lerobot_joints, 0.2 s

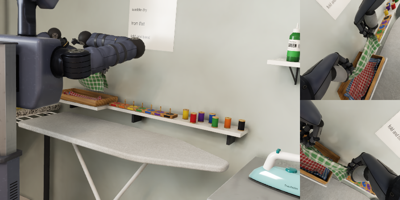R joints 101 21 -88 101 -125 94 -91, 584 -36 1169, 16 -4 -99, 96 -20 17, 0, tips 18 50 120, 22 60 127, 4 50 123, -13 50 122, -28 51 110. L joints 78 40 -56 96 71 -72 7, 617 129 1170, 17 -4 -98, -73 67 -15, 0, tips 16 -50 120, 24 -57 126, 5 -53 124, -13 -49 122, -28 -52 110. Torso joints 758. Base. Camera -1102 -988 1403, 92 35 -19, 37 -93 7
{"right_j1.pos": 101.4, "right_j2.pos": 20.8, "right_j3.pos": -88.5, "right_j4.pos": 101.1, "right_j5.pos": -125.3, "right_j6.pos": 94.5, "right_j7.pos": -90.8, "right_grip.pos": 0, "right_thumb_x.pos": 17.5, "right_thumb_y.pos": 50.3, "right_thumb_z.pos": 120.3, "right_index_x.pos": 21.6, "right_index_y.pos": 59.9, "right_index_z.pos": 126.7, "right_middle_x.pos": 3.7, "right_middle_y.pos": 49.9, "right_middle_z.pos": 122.9, "right_ring_x.pos": -12.7, "right_ring_y.pos": 49.6, "right_ring_z.pos": 121.8, "right_little_x.pos": -28.0, "right_little_y.pos": 51.4, "right_little_z.pos": 109.6, "left_j1.pos": 77.5, "left_j2.pos": 39.9, "left_j3.pos": -56.1, "left_j4.pos": 96.3, "left_j5.pos": 71.4, "left_j6.pos": -71.9, "left_j7.pos": 6.7, "left_grip.pos": 0, "left_thumb_x.pos": 16.0, "left_thumb_y.pos": -50.4, "left_thumb_z.pos": 120.1, "left_index_x.pos": 23.5, "left_index_y.pos": -57.1, "left_index_z.pos": 125.9, "left_middle_x.pos": 4.6, "left_middle_y.pos": -53.5, "left_middle_z.pos": 124.3, "left_ring_x.pos": -12.8, "left_ring_y.pos": -49.3, "left_ring_z.pos": 121.9, "left_little_x.pos": -27.7, "left_little_y.pos": -52.0, "left_little_z.pos": 109.5, "t1.pos": 758.1, "forward.pos": 0.0, "left.pos": 0.0, "turn_left.pos": 0.0}

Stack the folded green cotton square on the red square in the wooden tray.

{"right_j1.pos": 101.3, "right_j2.pos": 19.4, "right_j3.pos": -89.6, "right_j4.pos": 98.2, "right_j5.pos": -127.9, "right_j6.pos": 90.9, "right_j7.pos": -93.5, "right_grip.pos": 0, "right_thumb_x.pos": 20.5, "right_thumb_y.pos": 78.3, "right_thumb_z.pos": 102.1, "right_index_x.pos": 18.9, "right_index_y.pos": 32.2, "right_index_z.pos": 114.5, "right_middle_x.pos": 4.6, "right_middle_y.pos": 44.1, "right_middle_z.pos": 119.8, "right_ring_x.pos": -12.7, "right_ring_y.pos": 49.6, "right_ring_z.pos": 121.8, "right_little_x.pos": -27.9, "right_little_y.pos": 51.4, "right_little_z.pos": 109.6, "left_j1.pos": 76.9, "left_j2.pos": 40.0, "left_j3.pos": -55.7, "left_j4.pos": 94.0, "left_j5.pos": 70.1, "left_j6.pos": -69.5, "left_j7.pos": 4.9, "left_grip.pos": 0, "left_thumb_x.pos": 20.2, "left_thumb_y.pos": -77.9, "left_thumb_z.pos": 102.1, "left_index_x.pos": 19.9, "left_index_y.pos": -34.0, "left_index_z.pos": 114.3, "left_middle_x.pos": 4.7, "left_middle_y.pos": -44.2, "left_middle_z.pos": 119.4, "left_ring_x.pos": -12.8, "left_ring_y.pos": -49.2, "left_ring_z.pos": 121.9, "left_little_x.pos": -27.6, "left_little_y.pos": -51.9, "left_little_z.pos": 109.5, "t1.pos": 758.1, "forward.pos": 0.0, "left.pos": 0.0, "turn_left.pos": 0.0}
